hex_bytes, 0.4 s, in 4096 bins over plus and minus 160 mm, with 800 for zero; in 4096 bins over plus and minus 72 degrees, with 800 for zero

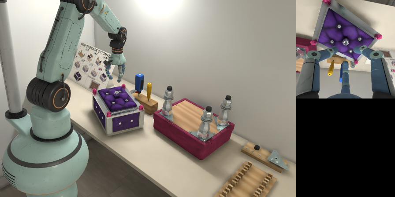R -134 624 1261, -1 100 0, -45 -1 90, 46, tips 0 -31 147, 27 16 147, -27 15 147. Base. Camera 903, 3 51 86, 100 -6 0

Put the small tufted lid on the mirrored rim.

7FC8087E4800800800ADC800800800800800800800800800800800800
